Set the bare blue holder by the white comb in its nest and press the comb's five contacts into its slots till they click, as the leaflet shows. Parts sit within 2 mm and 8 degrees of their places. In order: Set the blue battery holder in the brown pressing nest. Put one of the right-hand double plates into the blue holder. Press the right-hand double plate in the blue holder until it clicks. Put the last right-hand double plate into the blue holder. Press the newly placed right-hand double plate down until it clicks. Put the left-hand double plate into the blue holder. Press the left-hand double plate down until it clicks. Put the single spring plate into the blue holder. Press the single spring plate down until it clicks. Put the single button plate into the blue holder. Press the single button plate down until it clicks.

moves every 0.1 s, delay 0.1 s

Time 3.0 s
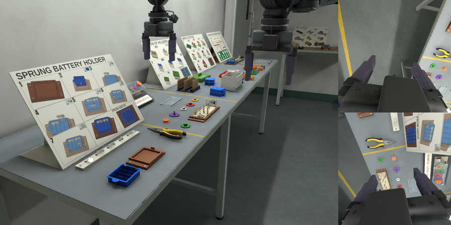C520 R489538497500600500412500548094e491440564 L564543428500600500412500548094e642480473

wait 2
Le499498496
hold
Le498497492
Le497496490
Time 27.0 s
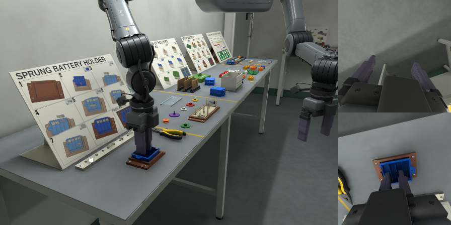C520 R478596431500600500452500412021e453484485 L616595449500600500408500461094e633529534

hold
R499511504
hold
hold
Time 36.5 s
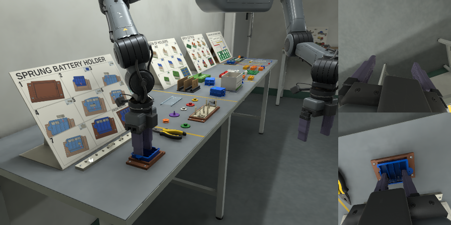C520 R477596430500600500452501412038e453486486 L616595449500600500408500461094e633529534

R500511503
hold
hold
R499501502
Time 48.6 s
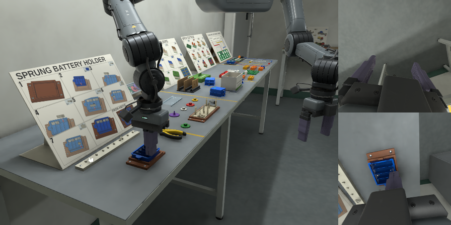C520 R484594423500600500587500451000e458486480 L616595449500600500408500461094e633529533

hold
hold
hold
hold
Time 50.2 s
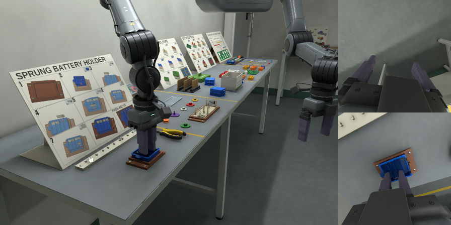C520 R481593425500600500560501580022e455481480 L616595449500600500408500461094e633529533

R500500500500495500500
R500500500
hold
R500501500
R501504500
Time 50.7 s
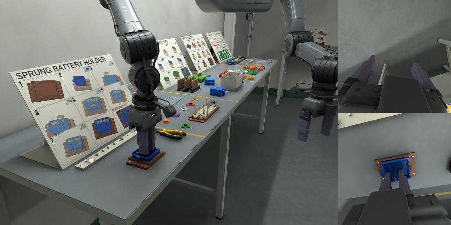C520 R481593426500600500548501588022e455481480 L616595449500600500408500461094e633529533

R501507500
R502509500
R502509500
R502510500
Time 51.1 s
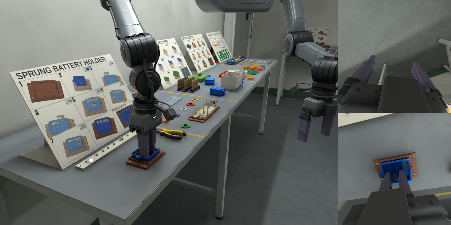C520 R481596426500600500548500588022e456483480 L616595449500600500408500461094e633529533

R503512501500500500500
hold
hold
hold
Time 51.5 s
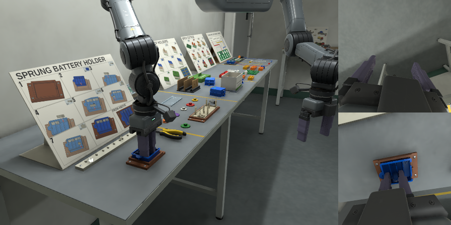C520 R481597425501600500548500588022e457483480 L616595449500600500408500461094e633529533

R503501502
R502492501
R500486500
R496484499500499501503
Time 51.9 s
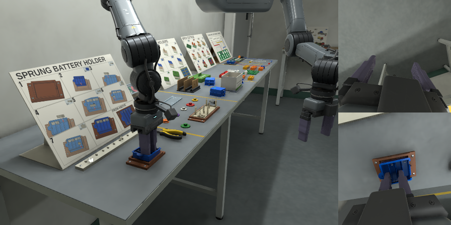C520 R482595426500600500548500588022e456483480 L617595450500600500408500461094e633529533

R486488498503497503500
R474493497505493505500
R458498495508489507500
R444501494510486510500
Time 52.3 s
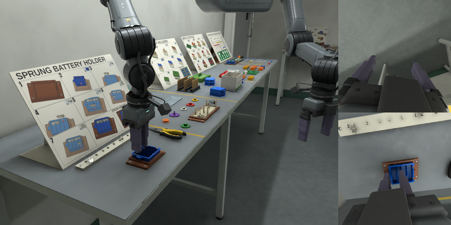C520 R473590425494600505541498591025e456480479 L616595449500600500408500461094e633529533

R439503494511485512500
R441504494510485513500
R453506494507487511500
R466507496505491508500
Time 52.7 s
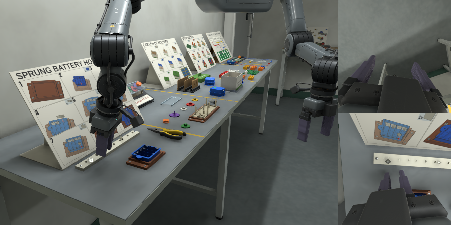C520 R447591422475595517522488597025e465485472 L616595449500600500408500461094e633529533

R481505498502495505500
hold
hold
hold
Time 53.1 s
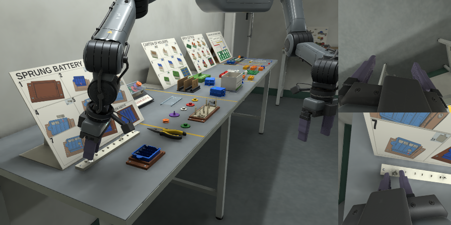C520 R441593421469593518516487598025e470488469 L616595449500600500408500461094e633529533

R499503500500498500487
R498506501500496500500
R498507501
R498506501
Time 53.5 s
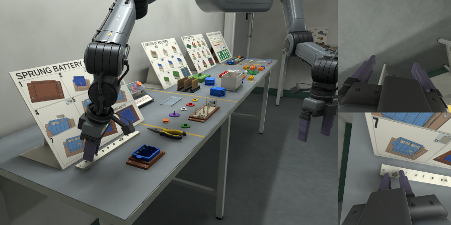C520 R440595421468593517513487598025e470489469 L616595450500600500408500461094e633529533

R498505500
R499503500500500500495
hold
hold
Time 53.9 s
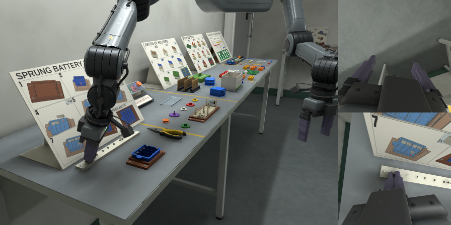C520 R439596421468593517513487598006e472490469 L616595449500600500408500461094e633529533

R500497501
R500493501500501500500
R500495501499511499500
R502499501498520497500
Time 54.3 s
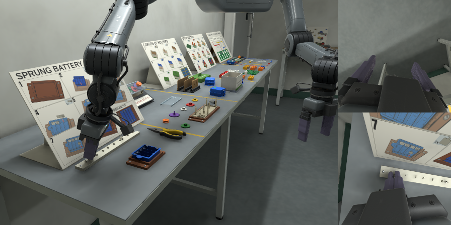C520 R439595422470594518519487597005e471489469 L616595450500600500408500461094e633529533

R504501501498521497500
R503501501498519498500e523507488
R502501501498517498500e527508487
R502500500498517498500
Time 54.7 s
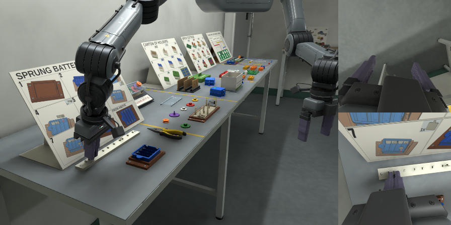C520 R440595422480595523547489588005e482493464 L616595449500600500408500461094e633529533

R502500499498517499500
R501500500498520499500e505503499 Le500500500
R502500501496533498500
R506502502494547497500e489494506
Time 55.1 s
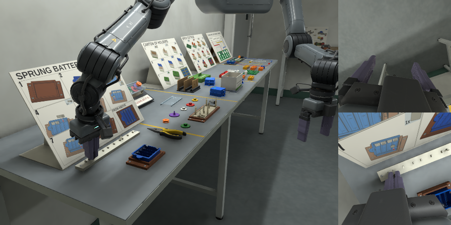C520 R441594422488597523568491572005e485494462 L616595450500600500408500461094e632531534

R505505502493551498500e471488510
R501502500492552501500e455478518
R501500498492551503500
R502499496492550504500
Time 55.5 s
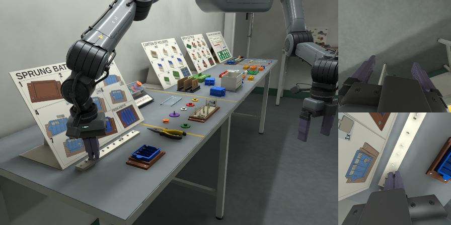C520 R443596422504599514600495503005e473489467 L616595449500600500408500461094e633529533

R502499497493551505500
R501500498494549505500
R500500498496539504500
R500501499498527503500
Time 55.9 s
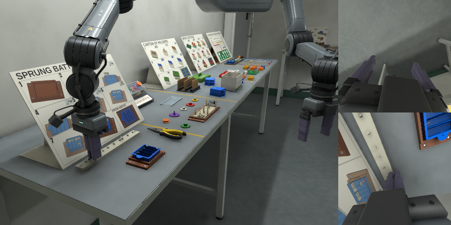C520 R443596421502600502576499435005e458484478 L616595450500600500408500461094e633529533

R501503500499514502500
R500505501
R500504500
R500503500500500500515
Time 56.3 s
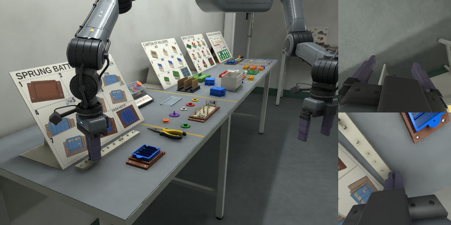C520 R443597421500600500563500422005e457484480 L616595449500600500408500461094e633529533

hold
hold
hold
hold
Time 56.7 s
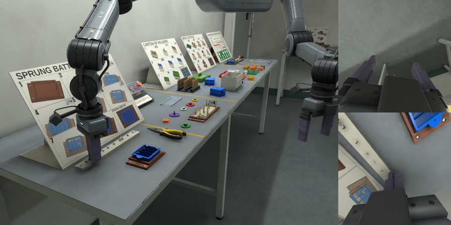C520 R444597421500600500563500422014e457484480 L616595449500600500408500461094e633529533

hold
R500499501
R500495501
R500491500500497500506
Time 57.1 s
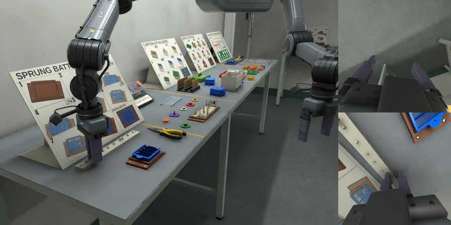C520 R444597421500600500563500422020e457484480 L616595449500600500408500461094e633529533

R501492499500488500500
R503495499500479500500
R505501500500475500500
R503504500500477500500
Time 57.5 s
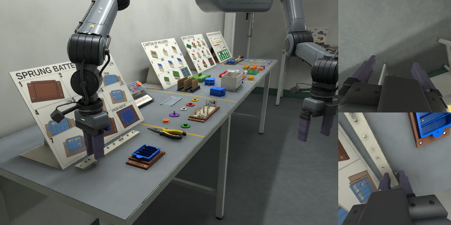C520 R444594421500600500579500438026e455481481 L616595449500600500408500461094e633529533

R502504500500487499500
R501501500500496500500
hold
hold
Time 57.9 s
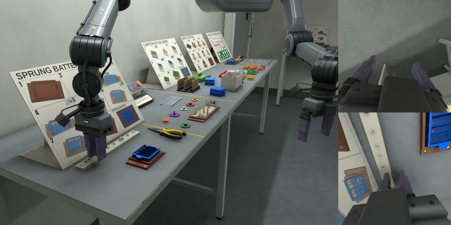C520 R445595421500600500588500453026e456482480 L616595449500600500408500461094e633529533

R499503501504500507487
R498505501508500515500
R501505499510499518500
R501505499510500517500
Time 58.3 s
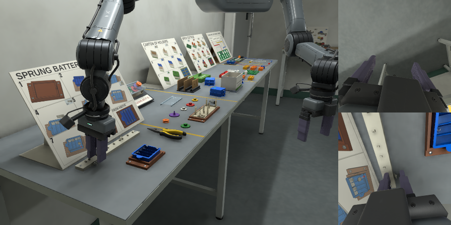C520 R445597421485599508587516453026e460484477 L616595449500600500408500461094e633529533

R500504499506500511500
R499503500
R497502501500500502500
R499501500500500501487
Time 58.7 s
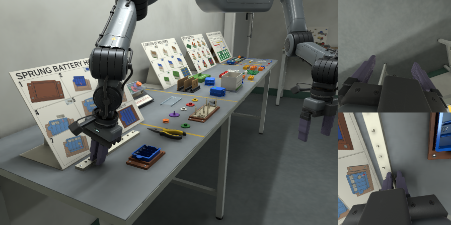C520 R444599421473595515584531455013e470489470 L616595449500600500408500461094e633529533

hold
hold
hold
hold
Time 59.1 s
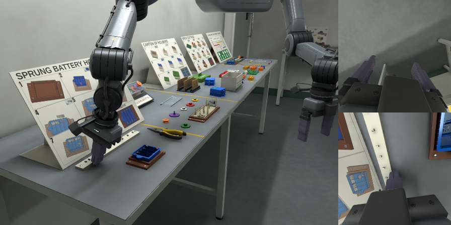C520 R444599421472595515584532455000e470490470 L616595449500600500408500461094e633529533

hold
R500494500
R501489500500502500500
R504489500499511499500
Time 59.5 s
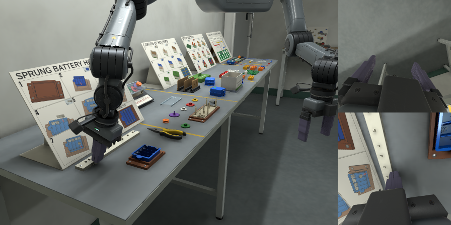C520 R445596421472595515583532454000e469488470 L616595449500600500408500461094e633529533

R509492501497522499500
R515494501496535499500
R519495501495545499500
R522495499494550501500
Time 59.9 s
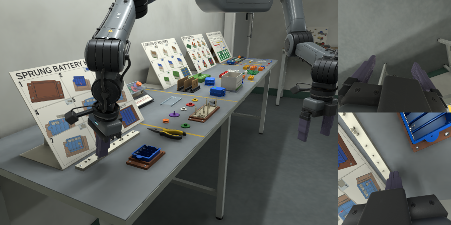C520 R450593421481596520558527423000e470488469 L616595449500600500408500461094e633529533

R521495499494551502500
R521496499494550503500
R519496500495550504500
R520496499496550504500
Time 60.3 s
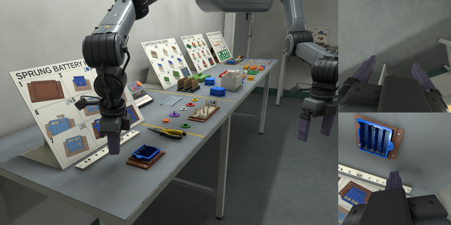C520 R459591421493598520486519403000e470489470 L616595449500600500408500461094e633529533

R520496499497551505500
R519497498499551506500
R519497498500550506500
R520498499501550506500e501501500
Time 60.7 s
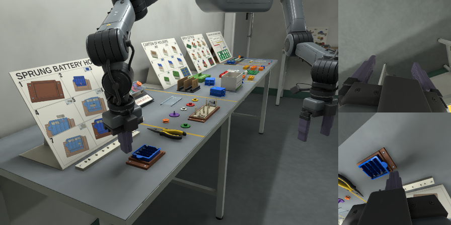C520 R468590420500598519420512441000e468491473 L616595449500600500408500461094e633529533

R519498500502551506500e501499499
R519498499503551505500e502497497
R520499499503549504500e501497496
R516500499503539503500e501499498
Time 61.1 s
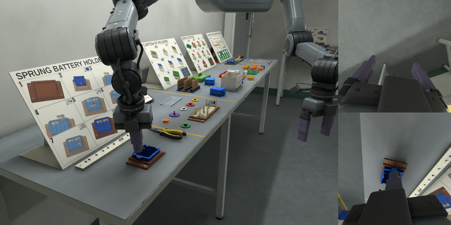C520 R476589420507598519401504514000e468491472 L616595449500600500408500461094e633529533

R511502500503528502500e502499497
R507505499502515501500
R503506497
R501504497
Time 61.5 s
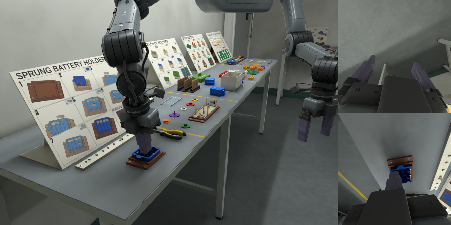C520 R481590419511597520412500548000e469491471 L616595449500600500408500461094e633529533

R500501499500500500500
hold
hold
R501502499
R502504499
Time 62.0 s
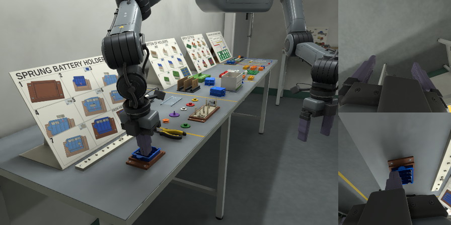C520 R481591419511597520412500548000e471491470 L616595449500600500408500461094e633529533

R504504498
R503503498
R501502499
R500502499
